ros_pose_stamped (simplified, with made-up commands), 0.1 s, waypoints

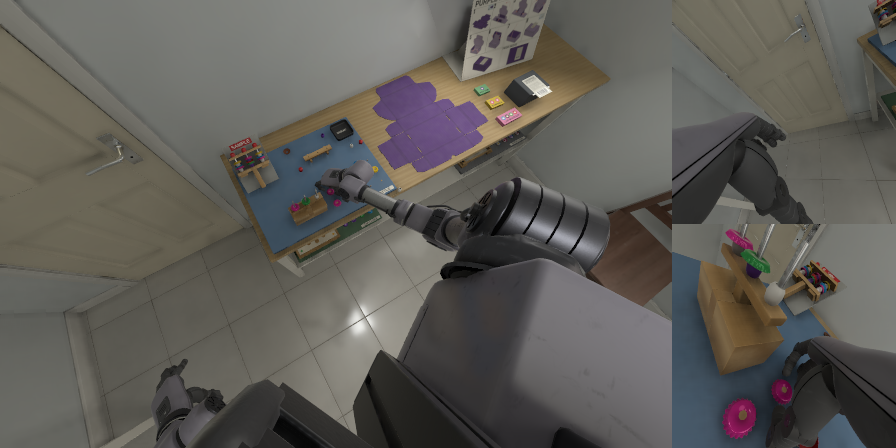R 429 -406 821, 0 0 -100, 100 9 0, 25, tips 16 19 108, 23 74 109, 5 43 74, -11 40 66, -27 37 59. L 390 290 1015, 0 0 -100, -100 0 0, 96, tips 15 12 123, 26 -105 124, 5 -106 125, -16 -106 122, -40 -102 103. Base. Camera 187 -45 1710, 16 -27 -95, -86 -51 0
right_pose: {position: {x: 0.4292, y: -0.4064, z: 0.8205}, orientation: {x: -0.676, y: -0.737, z: 0.000, w: 0.001}}
right_gripper: {position: 0.0246}
right_thumb: {thumb_x: 0.0156, thumb_y: 0.0191, thumb_z: 0.1082}
right_index: {index_x: 0.0234, index_y: 0.0740, index_z: 0.1094}
right_middle: {middle_x: 0.0050, middle_y: 0.0433, middle_z: 0.0740}
right_ring: {ring_x: -0.0113, ring_y: 0.0402, ring_z: 0.0657}
right_little: {little_x: -0.0270, little_y: 0.0373, little_z: 0.0593}
left_pose: {position: {x: 0.3901, y: 0.2898, z: 1.0150}, orientation: {x: 0.707, y: -0.707, z: 0.000, w: 0.000}}
left_gripper: {position: 0.0960}
left_thumb: {thumb_x: 0.0150, thumb_y: 0.0120, thumb_z: 0.1231}
left_index: {index_x: 0.0259, index_y: -0.1054, index_z: 0.1244}
left_middle: {middle_x: 0.0050, middle_y: -0.1062, middle_z: 0.1253}
left_ring: {ring_x: -0.0161, ring_y: -0.1064, ring_z: 0.1217}
left_little: {little_x: -0.0397, little_y: -0.1020, little_z: 0.1032}
base: {forward: 0.0000, left: 0.0000, turn_left: 0.000}

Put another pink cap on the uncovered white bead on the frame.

right_pose: {position: {x: 0.4291, y: -0.4063, z: 0.8205}, orientation: {x: -0.677, y: -0.736, z: 0.000, w: 0.001}}
right_gripper: {position: 0.0172}
right_thumb: {thumb_x: 0.0156, thumb_y: 0.0236, thumb_z: 0.1082}
right_index: {index_x: 0.0234, index_y: 0.0690, index_z: 0.1094}
right_middle: {middle_x: 0.0050, middle_y: 0.0433, middle_z: 0.0741}
right_ring: {ring_x: -0.0115, ring_y: 0.0401, ring_z: 0.0653}
right_little: {little_x: -0.0272, little_y: 0.0371, little_z: 0.0593}
left_pose: {position: {x: 0.3901, y: 0.2900, z: 1.0150}, orientation: {x: 0.707, y: -0.707, z: 0.000, w: 0.000}}
base: {forward: -0.0005, left: 0.0000, turn_left: 0.000}
